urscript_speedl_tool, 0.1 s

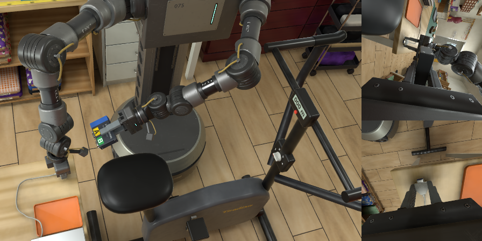R -238 1386 658, 0 100 0, 38 0 -92, 30. L -90 1235 740, -85 34 -40, -31 -94 -15, 26. Camera 1402, 11 83 55, 99 -14 0

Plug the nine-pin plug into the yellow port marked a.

speedl(in_tool([0.000, 0.001, -0.025, 0.00, 0.00, 0.00]), a=5) # right
rq_move(252) # right
speedl(in_tool([0.000, 0.000, 0.000, 0.00, 0.00, 0.00]), a=5) # left
rq_move(255) # left
